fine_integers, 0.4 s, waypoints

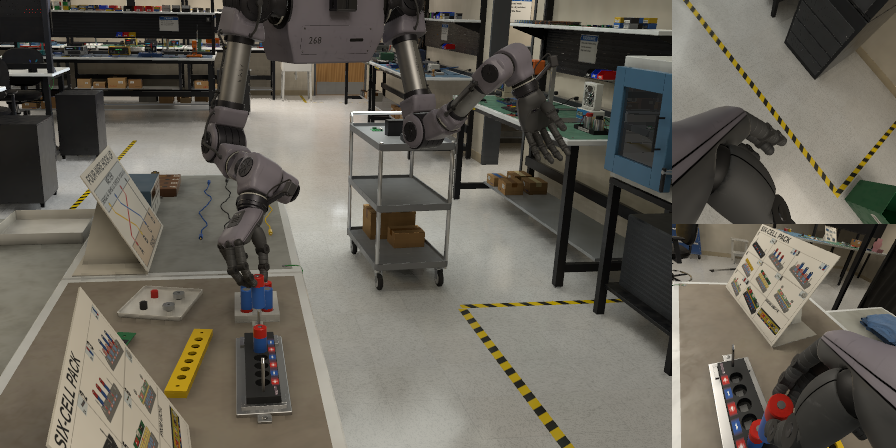R 477 -420 171, 34 14 -93, 38 -93 0, 19, tips 15 29 124, 22 65 125, 5 63 125, -12 42 56, -28 40 51. L 526 349 388, 81 -4 -58, 45 -61 66, 96, tips 15 12 123, 26 -105 124, 5 -106 125, -16 -106 122, -40 -102 103. Base. Camera 1660 -983 672, -81 51 -29, 53 85 2
47671,-41982,17107,-29567,-5764,-5646,1943,1499,2945,12409,2203,6453,12487,500,6323,12511,-1173,4237,5594,-2778,4029,5055,52587,34866,38830,22207,10706,11096,9600,1500,1202,12307,2592,-10543,12444,500,-10619,12530,-1612,-10640,12166,-3973,-10205,10317,0,0,0

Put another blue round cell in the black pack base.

55170,-44865,14362,-29727,-5551,-5660,476,1586,3948,12096,2107,5899,12325,500,5882,12326,-1162,4242,5587,-2737,3956,5114,52622,34863,38844,22203,10699,11085,9600,1500,1195,12310,2592,-10540,12445,500,-10616,12531,-1612,-10642,12165,-3973,-10204,10318,1,0,0
